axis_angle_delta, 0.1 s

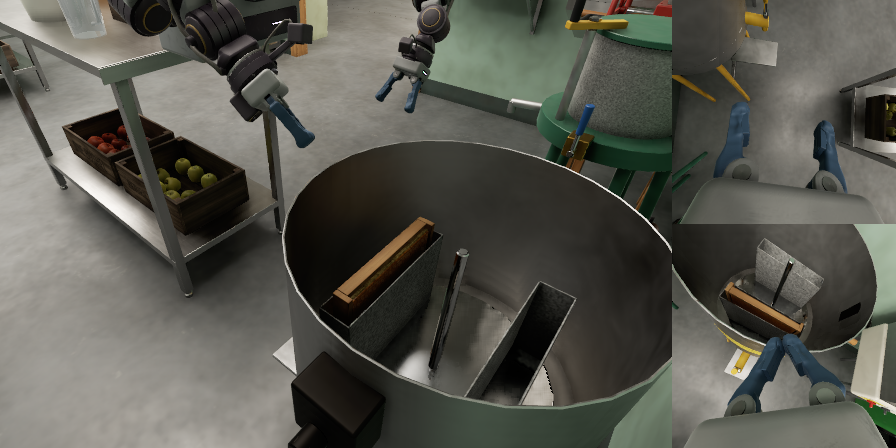R 488 -275 984, 74 10 -66, 52 -71 47, 0. L 373 132 874, -8 -59 -81, -99 15 -1, 72. Base. Camera 853 -637 1247, -50 59 -63, 76 65 0

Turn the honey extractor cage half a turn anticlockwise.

right position: 0.2 0.0 0.1; rotation: -0.02 -0.99 0.11 0.1; gripper: 0.0
left position: 0.2 0.0 0.0; rotation: 0.06 -1.00 -0.04 0.1
base: 2.5 -0.4 2.8
